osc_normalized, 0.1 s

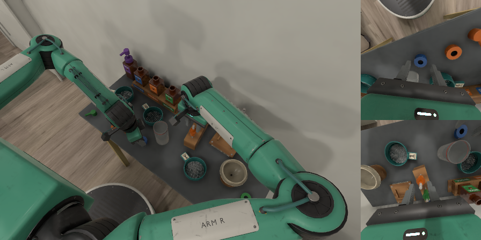R 523 -251 938, 1 0 -100, 14 99 0, 34. L 422 -59 827, 13 -11 -99, 61 79 0, 54. Base. Camera 175 -392 1617, 44 25 -86, 49 -87 0

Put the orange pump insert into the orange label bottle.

[0.001, 0.002, -0.034, 0.000, 0.000, 0.000, 0.38, 0.000, 0.000, 0.000, 0.000, 0.000, 0.000, 0.02, 0.000, 0.000, 0.000]
